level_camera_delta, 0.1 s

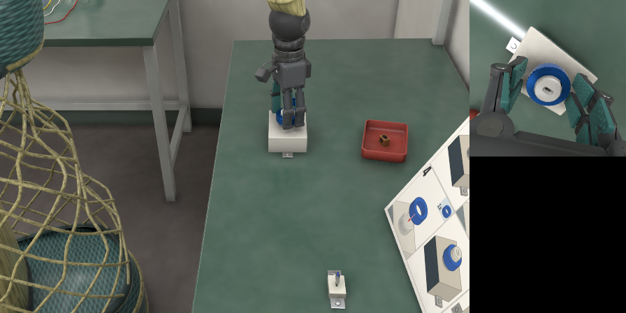R 96 692 1079, 0 100 -1, -27 1 96, 64. Base. Camera 764, -3 60 80, 100 4 0

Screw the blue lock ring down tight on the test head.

R501500500500446500500 B500500500
